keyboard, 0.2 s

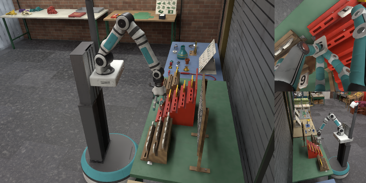R 126 979 1379, 5 100 -1, 97 -5 -23, 5, tips 0 -10 146, 89 -29 145, 7 9 146, -6 8 146, -90 -29 145. Base. Camera 1144, -2 54 84, 100 5 0

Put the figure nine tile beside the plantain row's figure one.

> d5 f28 w30 x5
